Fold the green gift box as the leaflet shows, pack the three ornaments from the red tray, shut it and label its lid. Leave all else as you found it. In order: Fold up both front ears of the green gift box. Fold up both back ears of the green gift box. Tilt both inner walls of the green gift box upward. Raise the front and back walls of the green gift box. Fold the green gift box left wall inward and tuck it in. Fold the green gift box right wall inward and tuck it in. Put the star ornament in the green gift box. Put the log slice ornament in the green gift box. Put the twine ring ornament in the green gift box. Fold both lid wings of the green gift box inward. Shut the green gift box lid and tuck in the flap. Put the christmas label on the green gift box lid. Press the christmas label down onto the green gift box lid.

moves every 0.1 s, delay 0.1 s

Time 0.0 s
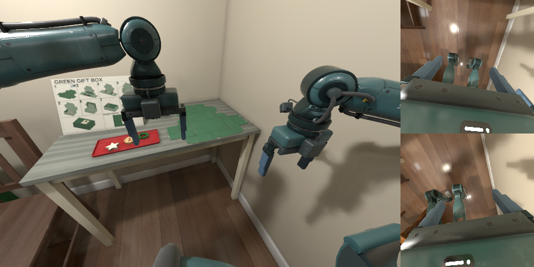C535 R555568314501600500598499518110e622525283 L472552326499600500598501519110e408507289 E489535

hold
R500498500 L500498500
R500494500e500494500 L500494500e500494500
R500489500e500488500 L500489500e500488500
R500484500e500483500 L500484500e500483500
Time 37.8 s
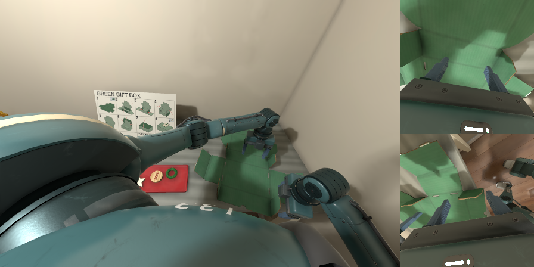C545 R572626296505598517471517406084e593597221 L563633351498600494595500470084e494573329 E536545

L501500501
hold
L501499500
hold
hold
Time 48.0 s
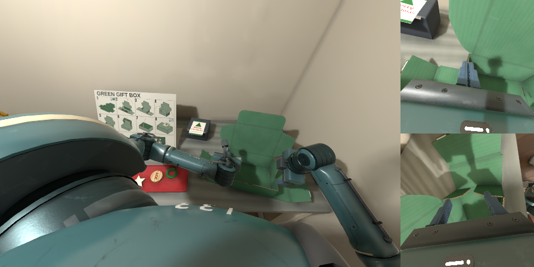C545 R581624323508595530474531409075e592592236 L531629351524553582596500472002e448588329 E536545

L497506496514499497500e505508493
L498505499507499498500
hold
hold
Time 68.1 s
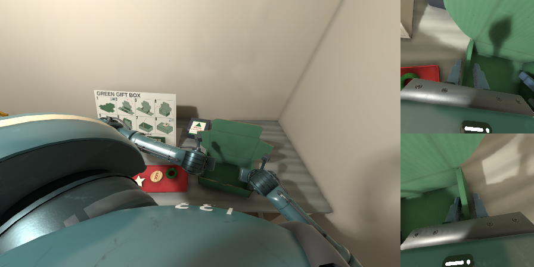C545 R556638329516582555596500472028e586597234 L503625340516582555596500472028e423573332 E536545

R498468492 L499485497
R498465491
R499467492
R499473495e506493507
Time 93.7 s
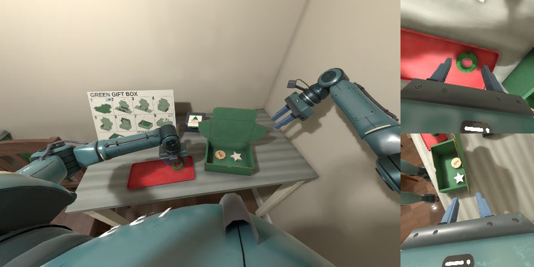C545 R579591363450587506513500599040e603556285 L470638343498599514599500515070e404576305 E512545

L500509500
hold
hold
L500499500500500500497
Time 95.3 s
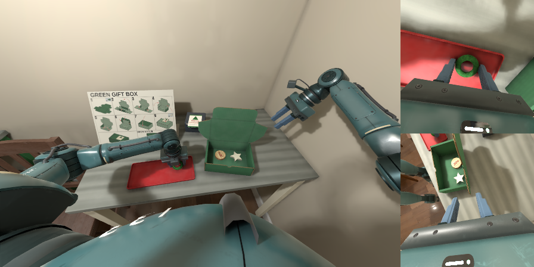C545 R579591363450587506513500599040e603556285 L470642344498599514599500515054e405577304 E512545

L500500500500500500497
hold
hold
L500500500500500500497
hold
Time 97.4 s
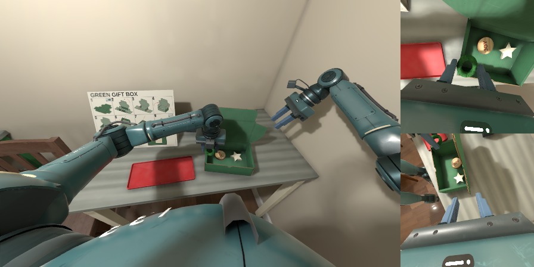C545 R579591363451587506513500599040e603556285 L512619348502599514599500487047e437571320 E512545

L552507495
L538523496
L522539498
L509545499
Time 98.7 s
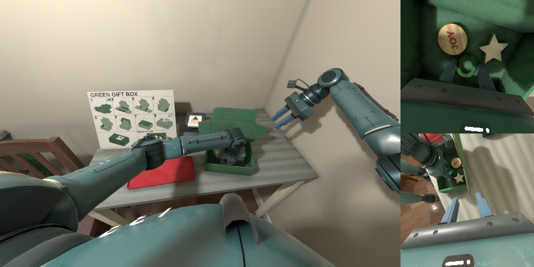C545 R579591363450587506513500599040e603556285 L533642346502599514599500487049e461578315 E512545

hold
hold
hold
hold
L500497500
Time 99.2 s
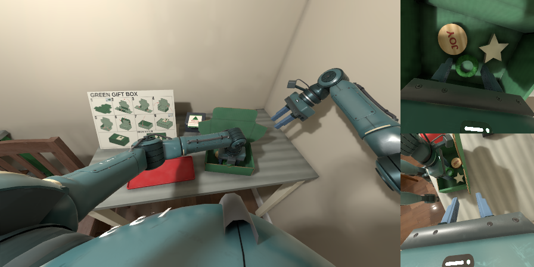C545 R579591363450587506513500599040e603556285 L533642346502599514599500487066e461578315 E512545

L500483500
L499466500
L498454500
L494450501499499499497
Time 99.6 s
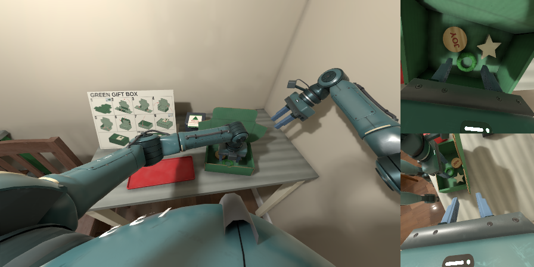C545 R579591363450587506513500599040e603556285 L532632345502599514599500487066e460576316 E512545

L482457504498495495500
L470466507496491491500e459494508
L459474510495489488497
L454478511494488487500
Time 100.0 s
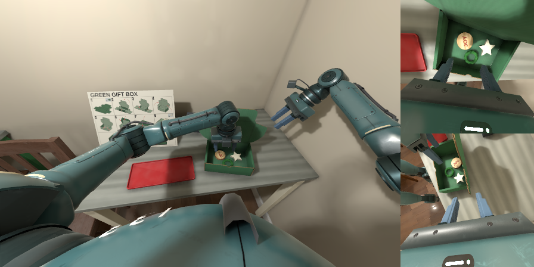C545 R579591363450587506513500599040e603556285 L521614348513599510599487499060e443571321 E512545

L453481511494488486497
L453480512495487486500
L455480512495488487497
L458479512494488487500
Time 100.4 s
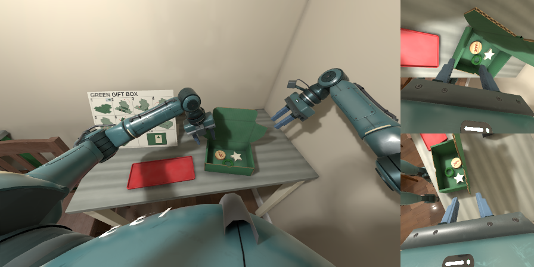C545 R579591363450587506513500599040e603556285 L503606353529595507594470516054e425573317 E512545

L469481513492489487497
L482484513491490487500
L494490510489491488497e492499496
L500493506487492489500
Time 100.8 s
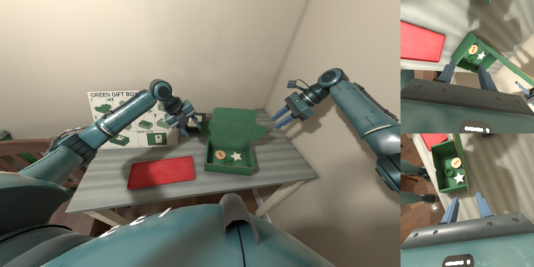C545 R579591363450587506513500599040e603556285 L492598358546589502583456535048e411572312 E512545

L502494504485493489497
L503495503485494489500
L504495504486494489497
L504494504486494489500
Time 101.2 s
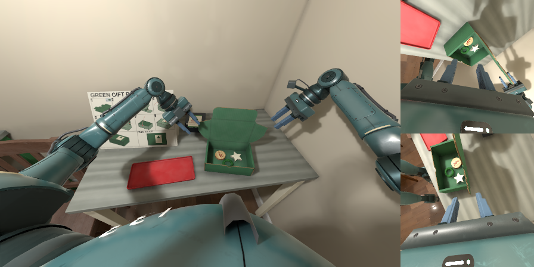C545 R579591363450587506513500599040e603556285 L493596360561579489570453553042e412573311 E512545

L504493505486493489497
L505493505486493489500
L506494505486494489497
L506493506486494489500
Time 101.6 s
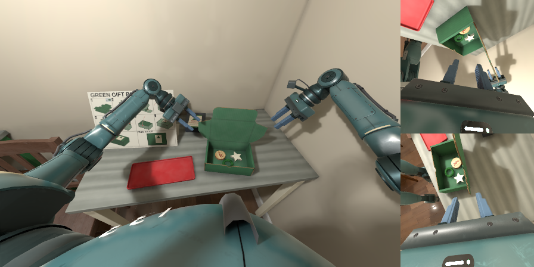C545 R579591363450587506513500599040e603556285 L495593362576562480555456571036e415577311 E512545

L506493507486493489500
L506493507486493489500
L507493507485493488500
L507493507485494488500
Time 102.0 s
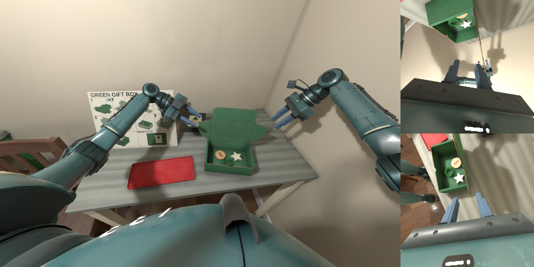C545 R579591363450587506513500599040e603556285 L497590364586546477542464583036e418579311 E512545

L506493507486494489497
L506492508486493489500
L506492508486493489500
L506493508486494489500
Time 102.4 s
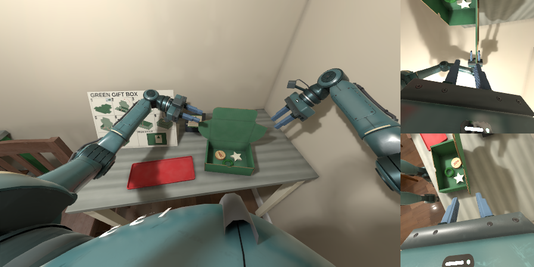C545 R579591363450587506513500599040e603556285 L500587368594526478527478593033e422582310 E512545

L505493508486494489500
L505492509486493489500
L504494508488494490500
L503496506491496492500
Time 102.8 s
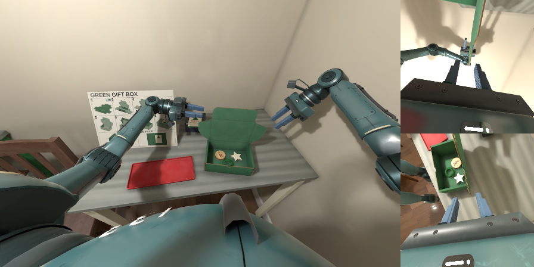C545 R579591363450587506513500599040e603556285 L503584371599506485516494599033e425585309 E512545

L502497503495498496500
L501499501498499499500
L500500500
hold
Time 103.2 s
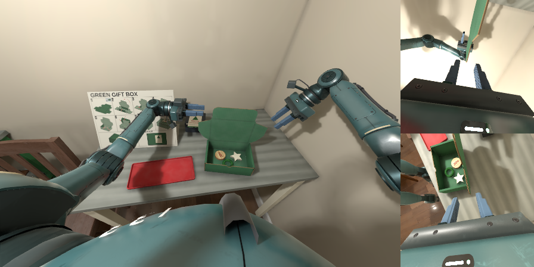C545 R579591363450587506513500599040e603556285 L504583372599500487513500599033e427587308 E512545

R499501500500500500492 L502500499500500500497
R495507501 L512500497
R489514502 L524500496
R487518503 L528500495
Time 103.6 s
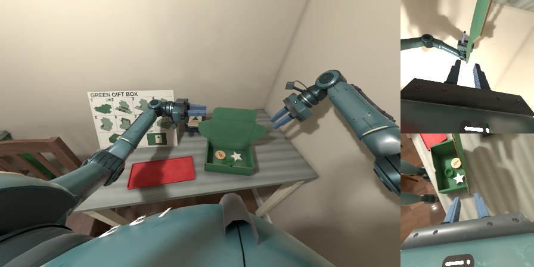C545 R578593363450587506513500599032e603557286 L507583372599500487513500599030e428587308 E512545

R487518503 L526500495500500500470
R487517502 L515500497
R488514502 L505500499
R493508501 L500500500
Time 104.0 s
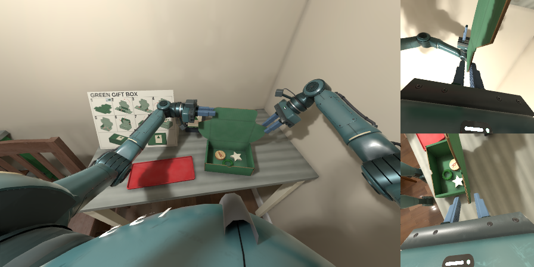C545 R572601364450587506512500599032e600561286 L516583370599500487513500599008e433588308 E512545

R498503500
hold
R501500500500500500468 L500500500
hold
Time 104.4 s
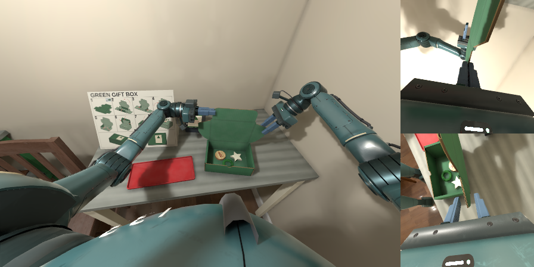C545 R571602364451587506512500599032e599562286 L516583370599500487513500599002e433588308 E512545

hold
hold
hold
hold
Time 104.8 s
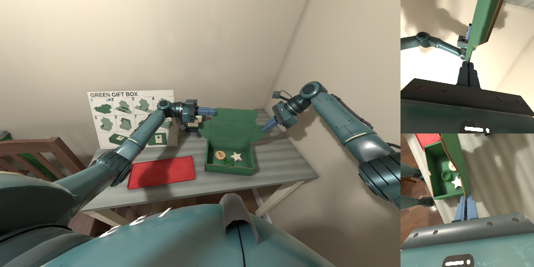C545 R571602364451587506512500599002e599562286 L516583370599500488512500599002e433588308 E512545

hold
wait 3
L500500498506500500500
L499501496512500499500
L499501495517500498500
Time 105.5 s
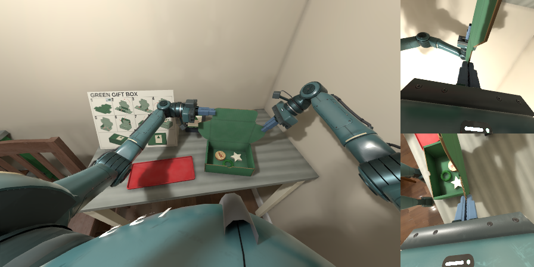C545 R571602364450587506512500599002e599562286 L516583370599500488512497599002e433589308 E512545

L499502494519500498500e496503496
L499502494519500498500
L499502494519500498500
L499503495520500498500
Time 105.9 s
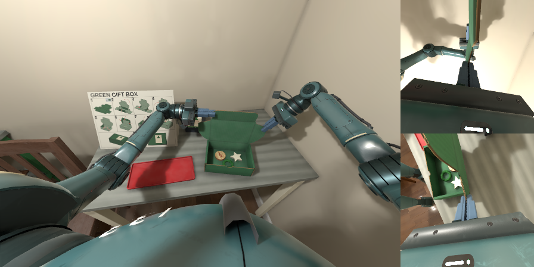C545 R571602364451587507512499599002e599562286 L515583367599500487512472595002e432590306 E512545

L499503495520500498500
L499504495520499498500
L499504496520499498500
L499504496520499498500
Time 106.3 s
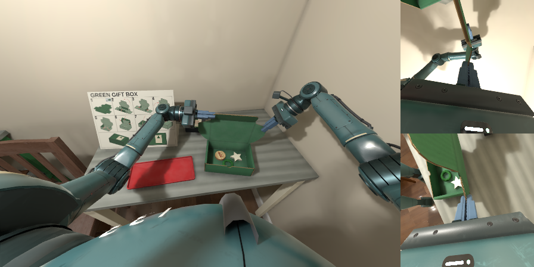C545 R571602365451587507512499599002e600562286 L515584365599500487511446583002e432593303 E512545

L499505497520499498500
L499505497520499498500
L499505497520499498500
L499505497520499498500
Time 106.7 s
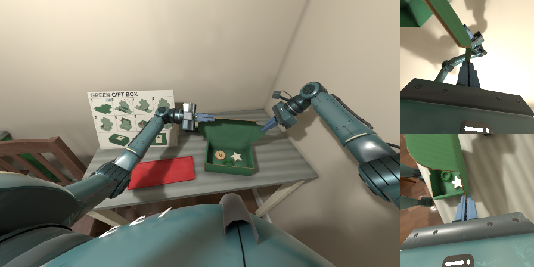C545 R571602365451587507513500599002e599562286 L515586363599500487508424564002e432595301 E512545

L500505498519499498500
L500505499520499498500
L500506499520498498500
L499506499520498498500
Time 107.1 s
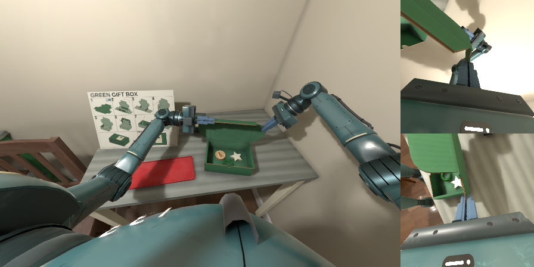C545 R571602365451587507513499599002e600562286 L515589362599500486506409540002e433596300 E512545

L499505499520498498500
L500506500520498498500
L500506501520498497500
L500506501520498497500
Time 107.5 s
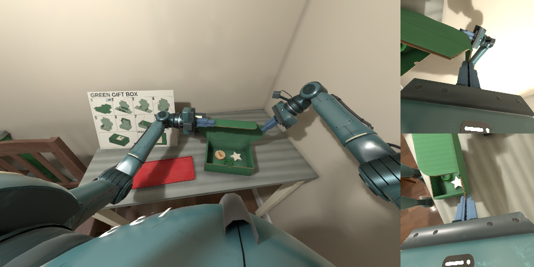C545 R571602365450587507513499599002e600562286 L515591361599500486502401513002e434597298 E512545

L500505502520498497500
L500505502520498497500
L500505503519498497500
L500505503520498497500e500501499
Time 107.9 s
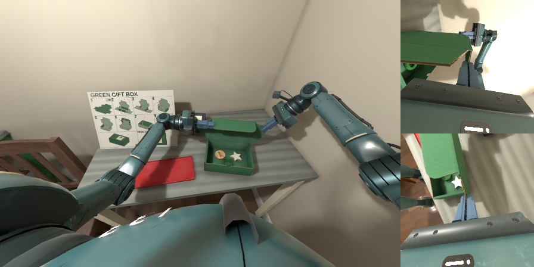C545 R571602365450586507513499599002e600562286 L515594361599500486498401484002e436598298 E512545

L500505503520498497500
L500504503520498497500
L501504504519498497500
L501504504520498496500
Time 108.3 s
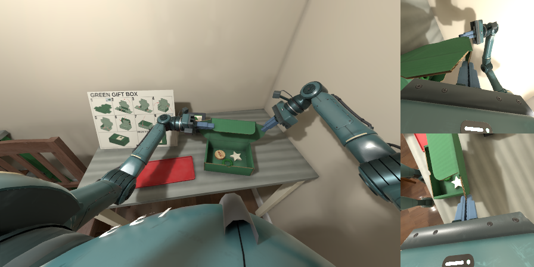C545 R571602365450586507513499599002e600562286 L515597362599501486495410457002e437598298 E512545

L500504504519498496500
L500503504517498497500
L500502503513499497500
L500500502508499498500
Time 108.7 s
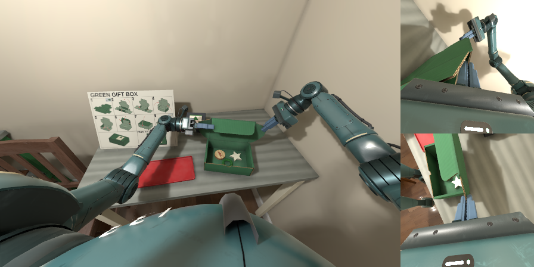C545 R571602365450586507513499599002e600562286 L515599363599501486492425435002e439597299 E512545

L500499501502499499514
L500498500496499499500
L500500498492499500500
L500501497491500501500
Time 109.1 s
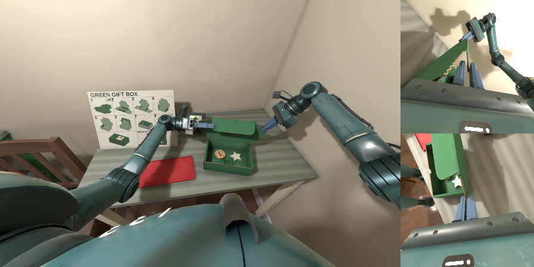C545 R571602364451587507513500599002e600562286 L515598364599500487491428432016e439597299 E512545

L500500497492500501500
L500500498495500501500
L499501499499500501500
L493499500506502503500
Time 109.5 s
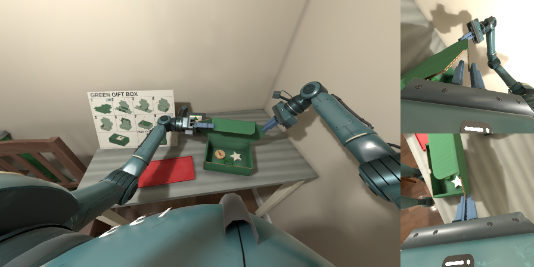C545 R571602364451587507513500599002e600562286 L515598363599500487492421440016e438598298 E512545

L486497499512503506500
L482494500516504507500
L482493500517505508528
L486492501516505509500
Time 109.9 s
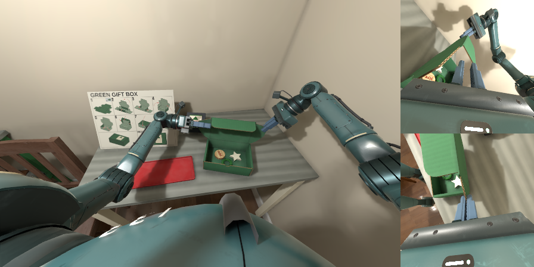C545 R571602364451587506513500599002e599562286 L510596362598509484495430429016e434596300 E512545

L489493501514506511500
L490493502512506513500
L490492503512506514500
L491492503513506514500
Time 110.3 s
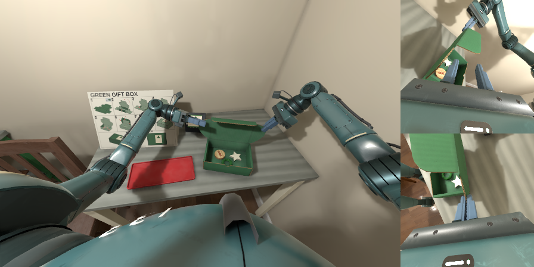C545 R571602364451587506513500599002e599562286 L504593363594528480498446416044e429591305 E512545

L491492504513506513500
L491493505512506513500
L491495506512506514500
L492498507513506514500
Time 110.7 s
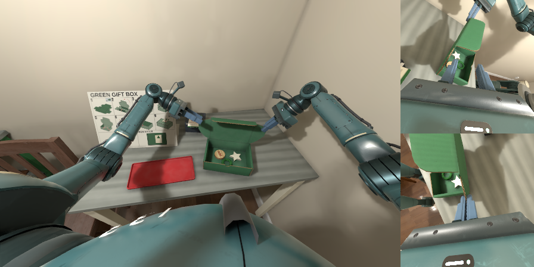C545 R571602364451587506513500599002e599562286 L500590365584550479499463407044e426583310 E512545

L494501507513506514500
L495503507512506514500
L496504508512506513500
L496505508513506513500
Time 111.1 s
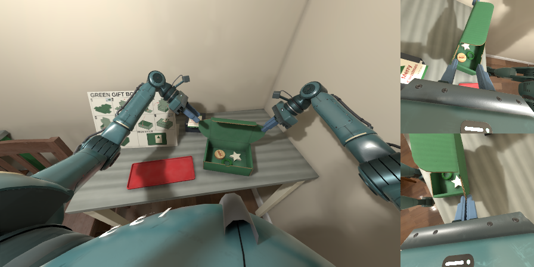C545 R571602364451587506513500599002e599562286 L497590368569570483496480402044e426577315 E512545

L496505508512506513500
L496504508510505512500
L497503506508504509500
L499502503505502505500
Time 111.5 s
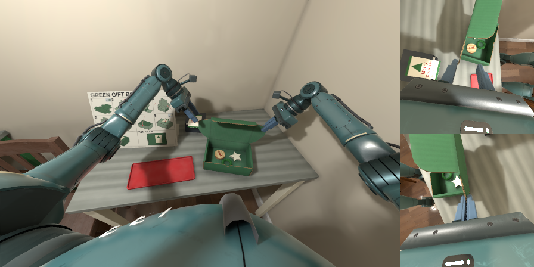C545 R571602364451587506513500599002e599562286 L495592372554584491489496401044e427572318 E512545

hold
hold
L505507501500501500490
L509514503500502500500
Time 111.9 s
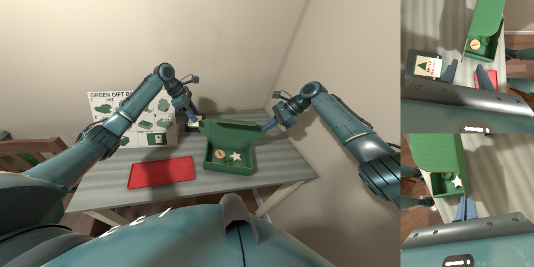C545 R571602364451587506513500599002e599562286 L495592373550587494488500401044e428571319 E512545

L512518503500502500500
L511518503500502500500
L511517503500502500500
L509514503
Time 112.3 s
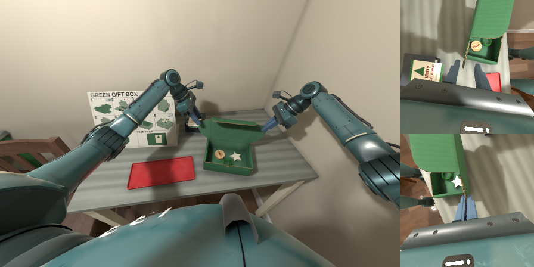C545 R571602364451587506513500599002e599562286 L499599374549587492484500401034e431572319 E512545

L506508501
hold
hold
L499500500500500500466
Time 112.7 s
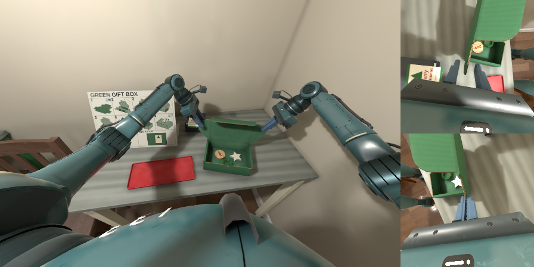C545 R571602364451587506513500599002e599562286 L502603375549587492483500401034e434573319 E512545

hold
hold
hold
hold
hold
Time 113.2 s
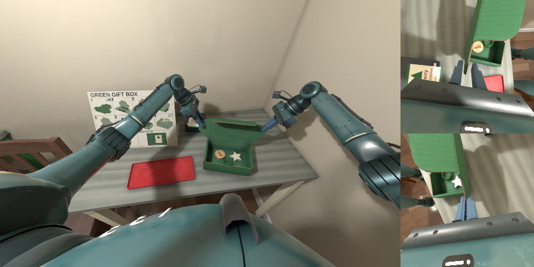C545 R571602364451587506513500599002e599562286 L501603375549587492483500401012e434573319 E512545

hold
hold
hold
hold
hold
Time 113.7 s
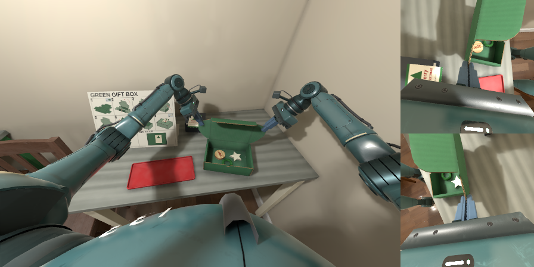C545 R571602364451587507513500599002e599562286 L501603374549587491483500401002e434573319 E512545

hold
R499500498499507500500 L500500498500493500500
R499500496499515500500e515507484 L500500495500486499500
R498500494500518500500e519508480 L500500493501482500500
R498500494500519500500 L501500493500481500500
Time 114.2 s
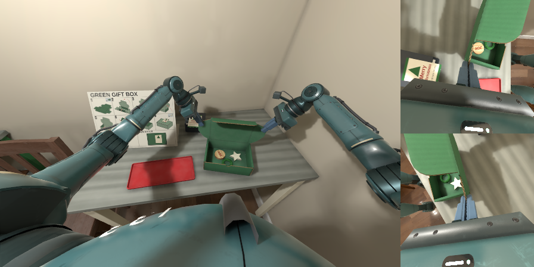C545 R571602363452587514526500596002e603563283 L501603373550587498497500400002e431575317 E512545

R497500494499520500500 L501500493500481499500e487509491
R497500494499520500500 L502500493500481500500
R496500494499520500500 L502500494500481500500
R496500494499519500500 L502500494500481500500
